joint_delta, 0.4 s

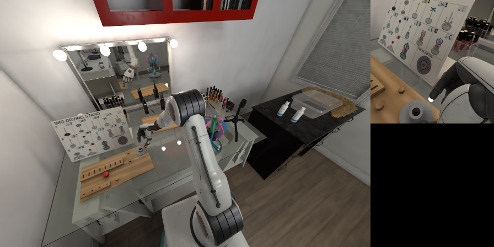R joints -4 38 101 62 47 -89, 649 230 72, -25 43 -87, 86 51 1, 30, tips 21 31 176, 22 102 178, 9 62 105, -14 57 93, -30 56 85. Torso joints 487. Base. Camera 19 129 802, 68 -25 -69, -34 -94 0

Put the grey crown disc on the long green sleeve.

R493503507518492489499t500500500i500500500m500500500r500500500l500500500 B500500500
